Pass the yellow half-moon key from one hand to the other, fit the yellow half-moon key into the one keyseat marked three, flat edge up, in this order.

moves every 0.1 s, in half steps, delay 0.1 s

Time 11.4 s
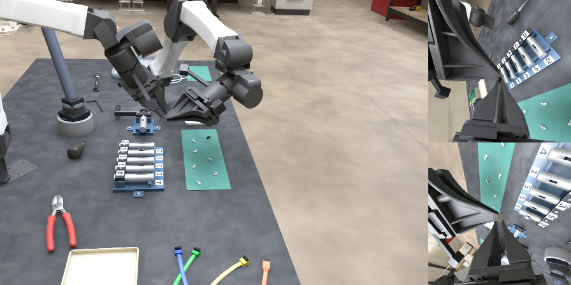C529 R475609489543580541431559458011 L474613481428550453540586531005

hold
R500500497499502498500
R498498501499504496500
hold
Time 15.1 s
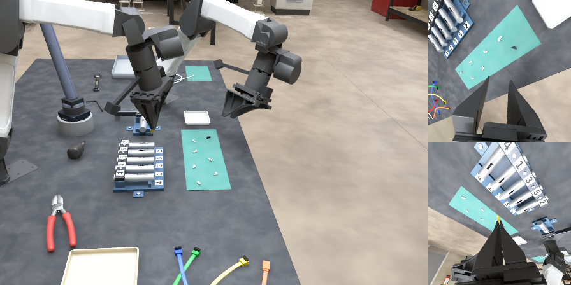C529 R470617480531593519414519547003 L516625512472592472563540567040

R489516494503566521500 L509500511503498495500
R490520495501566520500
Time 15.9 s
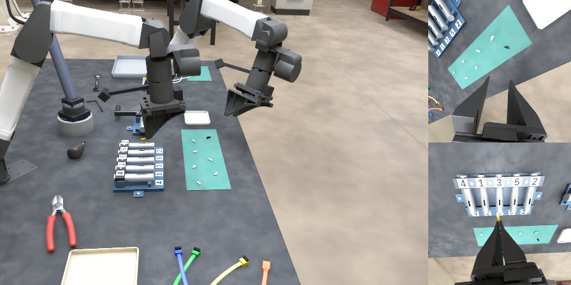C529 R467626480516599503474501597003 L518626515475594475564535568040

R497540497498518504500
R497532497
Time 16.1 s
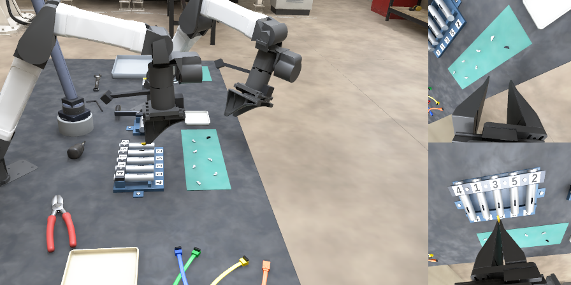C529 R467629480515599500484502599003 L518626515475594475564535568040

R499520498
R500512497
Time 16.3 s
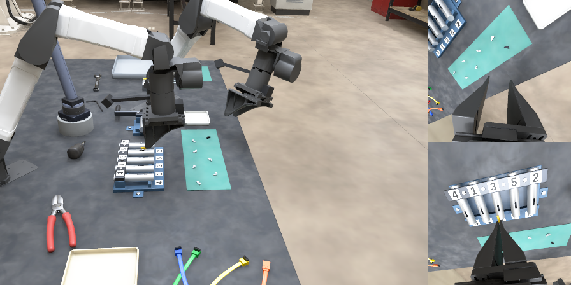C529 R467632480514599500488501599003 L518626515475594475564535568040

hold
hold
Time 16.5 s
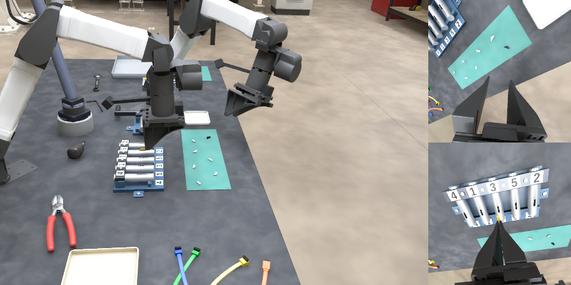C529 R467633480514599500488501599003 L518626515475594475564535568040

R497512500494502502500
R496516501491502502500
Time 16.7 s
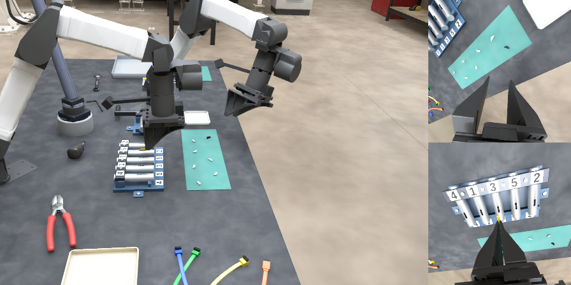C529 R466633480514599500488502599003 L518626515475594475564535568040

R494522500489502502500
R492524499489500502500
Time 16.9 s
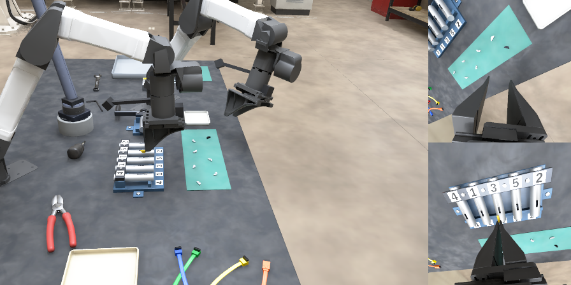C529 R466634480513599497488505599003 L518626515475594475564535568040

R492524499490500504500
R494520500493500504500
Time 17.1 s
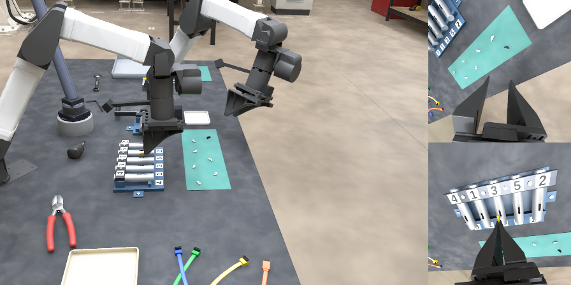C529 R465636480512599493488508599003 L518626515475594475564535568040

R498516501
R498514501
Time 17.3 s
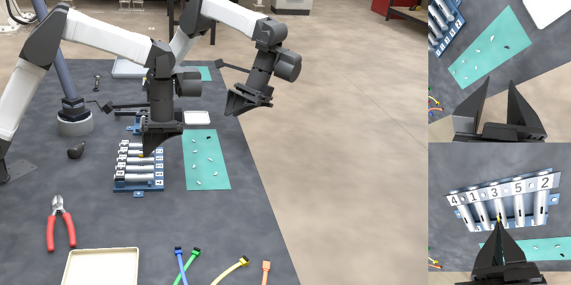C529 R465638480511599491488510599003 L518626515475594475564535568040

R498512504
R500510506
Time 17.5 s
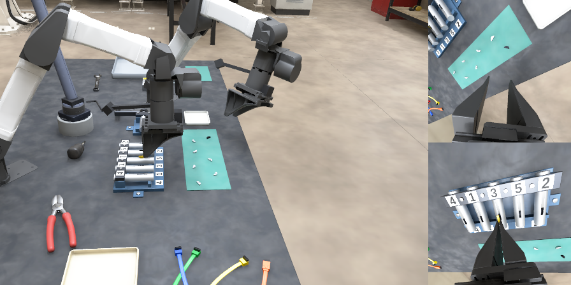C529 R465638480512599491488510599003 L518626515475594475564535568040

R501506507506500500500
R501502507510500499500
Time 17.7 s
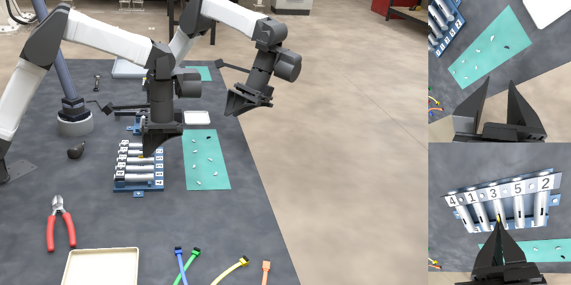C529 R465638480512599491488510599003 L518626515475594475564535568040

R500502506514500501500
R501504502516500500500
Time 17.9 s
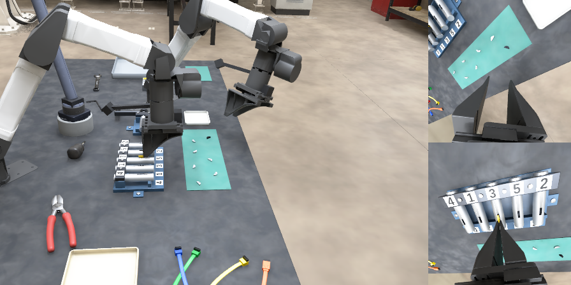C529 R465638481512599494488507599003 L518626515475594475564535568040

R502506499513500502500
R500504497
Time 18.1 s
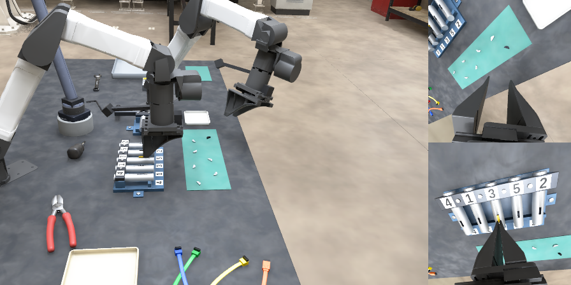C529 R465639480511599499488502599003 L518626515475594475564535568040

hold
R502502499502500499500
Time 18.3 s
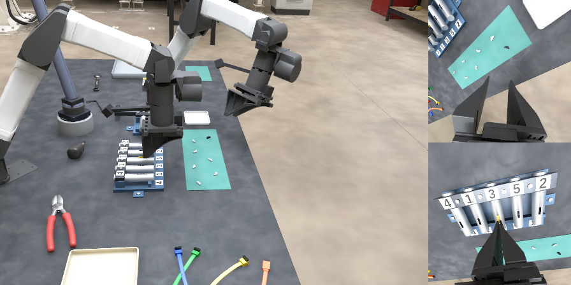C529 R465639480511599500488501599003 L518626515475594475564535568040

R502502499
hold
R502502499502500499510
R502502499502500499508
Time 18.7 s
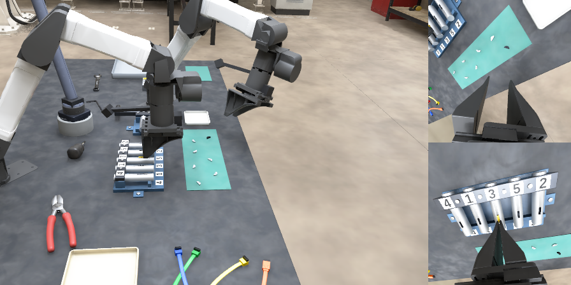C529 R465639480511599500488501599003 L518626515475594475564535568040

hold
hold
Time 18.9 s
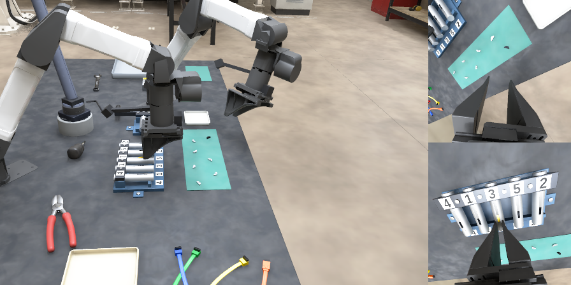C529 R465639480511599500488501599011 L518626515475594475564535568040

R502498499
R502492499
R503486500502502499500
R504480502
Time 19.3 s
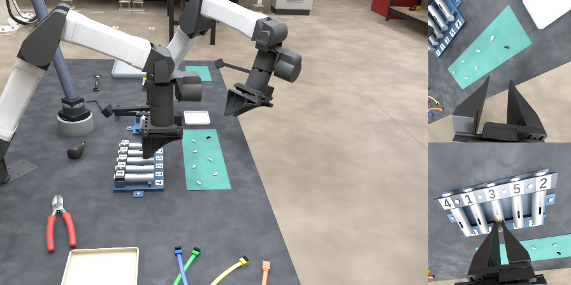C529 R465639480511599500488501599011 L518626515475594475564535568040

R504478499502502499489
R502486496501500502500
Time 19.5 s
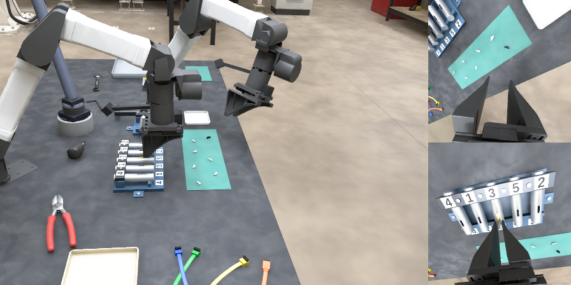C529 R465638480511599500488501599007 L518626515475594475564535568040

R499494498503500503500
R497498500501500504500
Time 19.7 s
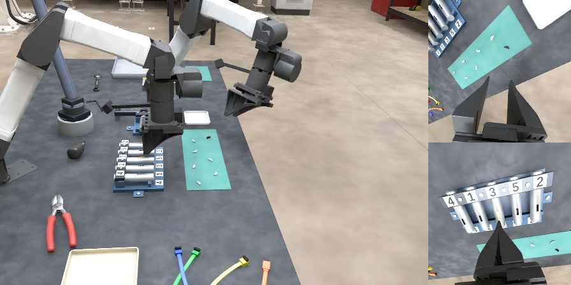C529 R465637480510599500488501599000 L518626515475594475564535568040

hold
R499500498
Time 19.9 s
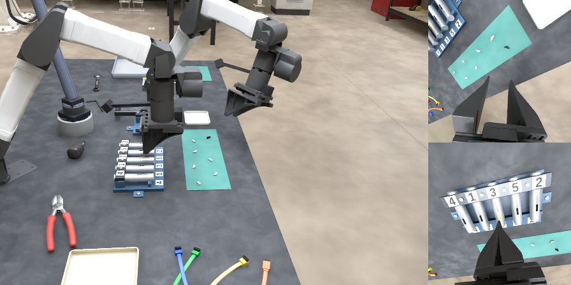C529 R464636480509600500488501599000 L518626515475594475564535568040

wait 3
R493502501500500500500
R489504502499500498500
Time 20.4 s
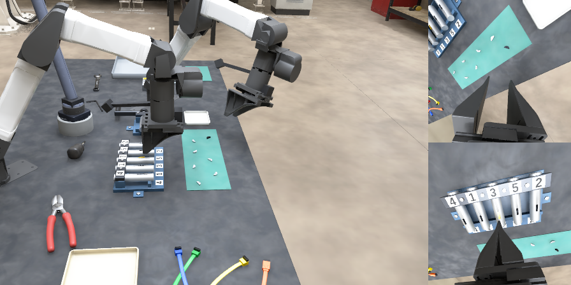C529 R465636480509600500488501599000 L518626515475594475564535568040

R486506499
R489508499
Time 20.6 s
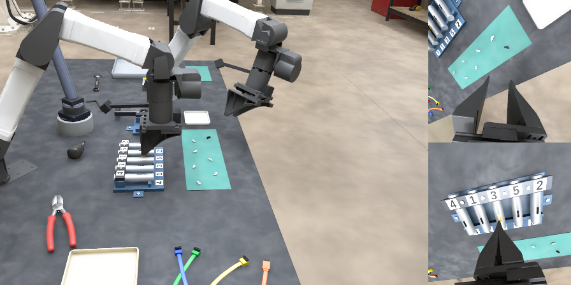C529 R463637480509600500488501599000 L518626515475594475564535568040

R493512501500500500500
R496516501498500501500
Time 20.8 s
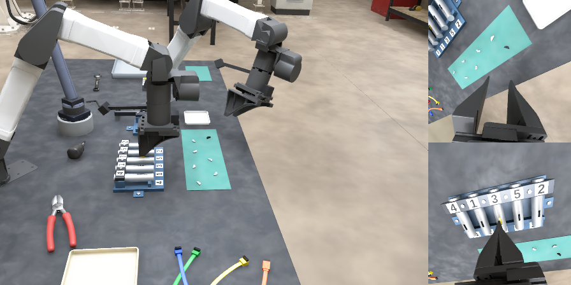C529 R462638480509600500488501599000 L518626515475594475564535568040

R500514500
R501514502
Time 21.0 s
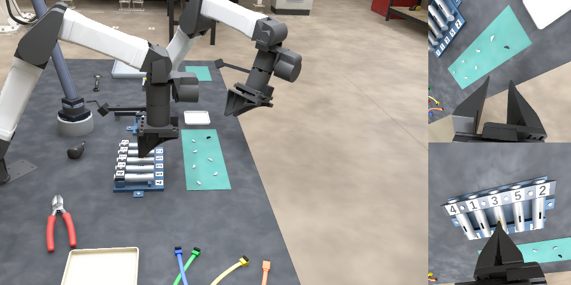C529 R462639480508600499488502599000 L518626515475594475564535568040

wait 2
R500498503502498499500
R500484503
R500472506
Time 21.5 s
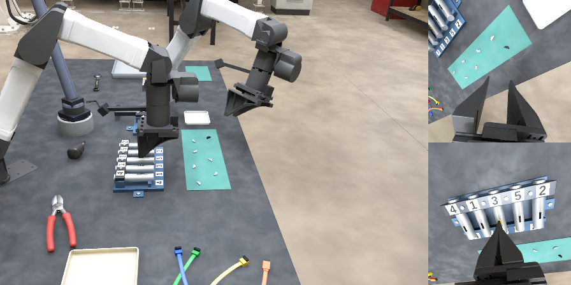C529 R462639480508600500488501599000 L518626515475594475564535568040

R504460507502498496540
R505448503
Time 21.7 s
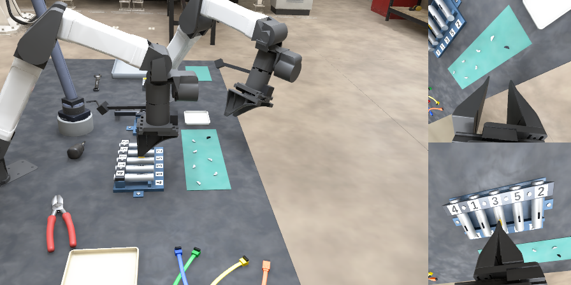C529 R461637480507600500488501599000 L518626515475594475564535569040

R503442500
R498442504
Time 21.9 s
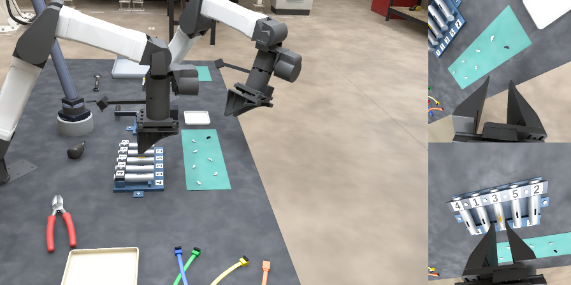C529 R462633480508600500488501599032 L518626515475594475564535568040

R497446505
R497454500
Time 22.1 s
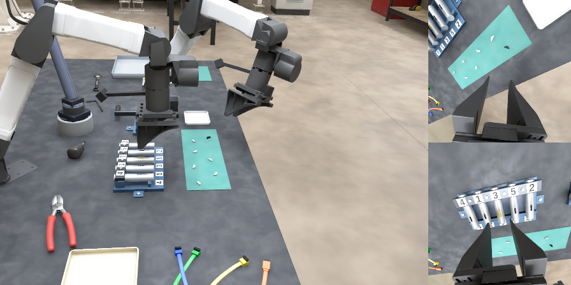C529 R462628480509600500487501599040 L518626515475594475564535568040

R497460500
R497472503
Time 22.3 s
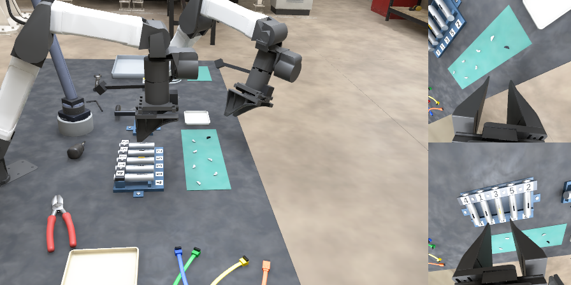C529 R461624480509600500488501599040 L518626515475594475564535568040

R500480503
hold
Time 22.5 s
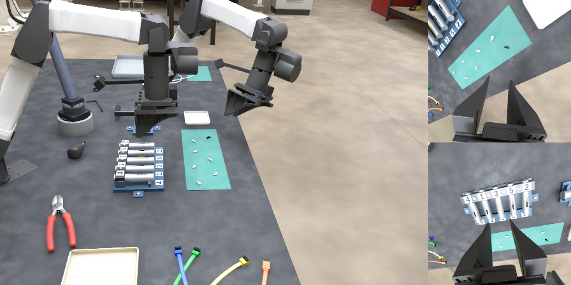C529 R461621480509600500488501599040 L518626515475594475564535569040

hold
hold
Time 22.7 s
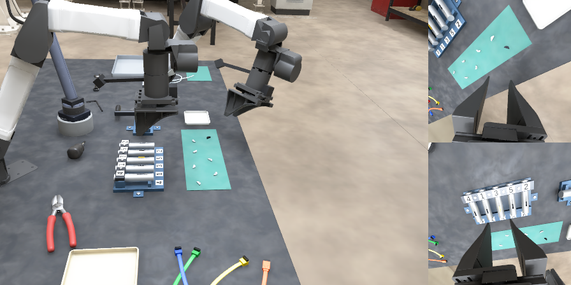C529 R461620480509600500487501599040 L518626515475594475564535568040

hold
hold
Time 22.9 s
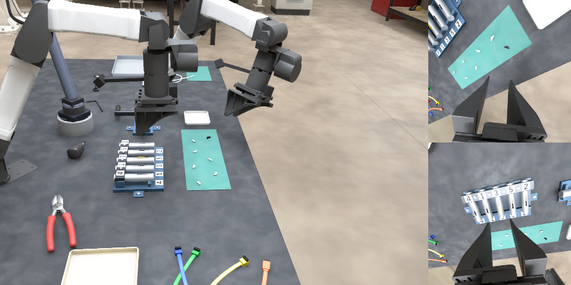C529 R461620480509600500488501599040 L518626515475594475564535568040

hold
hold
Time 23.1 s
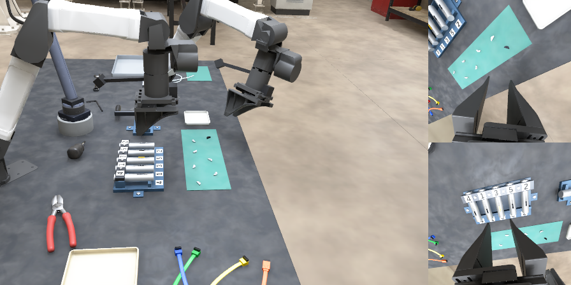C529 R461620480510600500488501599040 L518626515475594475564535569040

hold
hold
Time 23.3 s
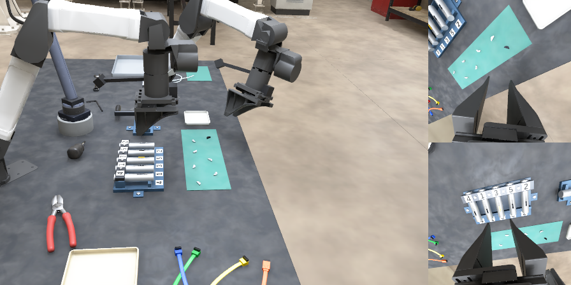C529 R461620480510600500488501599040 L518626515475594475564535569040

hold
hold
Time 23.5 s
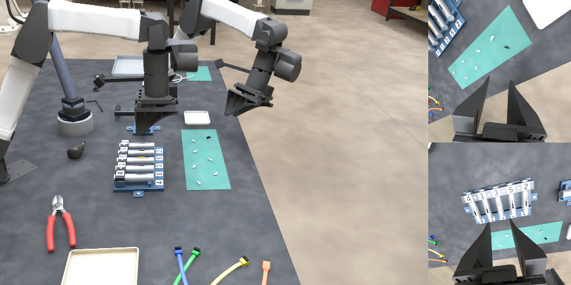C529 R461620480510600500488501599040 L518626515475594475564535569040

done
